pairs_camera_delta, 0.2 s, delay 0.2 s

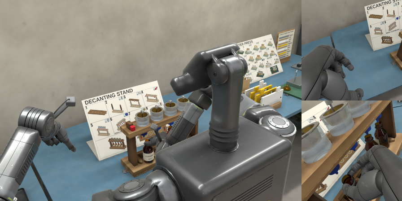R -7 180 1344, -65 22 73, 62 -40 68, 9, tips 16 29 124, 15 60 126, 6 45 63, -11 43 56, -22 42 51. L -265 141 990, 39 69 61, 55 36 -76, 26, tips 15 -18 124, 15 -75 126, 6 -43 74, -10 -41 66, -22 -39 59. Base. Camera 910, -4 -89 -45

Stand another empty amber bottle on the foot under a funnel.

R: position x=-11 y=-8 z=+17 grip=-9 thumb thumb_x=+3 thumb_y=+22 thumb_z=-7 index index_x=+4 index_y=-22 index_z=-9 middle middle_x=+0 middle_y=+0 middle_z=+0 ring ring_x=+0 ring_y=+0 ring_z=+0 little little_x=+1 little_y=-1 little_z=+0 | L: position x=+0 y=+0 z=+0 grip=-1 thumb thumb_x=+0 thumb_y=+0 thumb_z=+0 index index_x=+1 index_y=+0 index_z=+0 middle middle_x=+0 middle_y=+0 middle_z=+0 ring ring_x=+0 ring_y=+0 ring_z=+0 little little_x=+0 little_y=+0 little_z=+0 | base forward=+0 left=+0 turn_left=+0.0
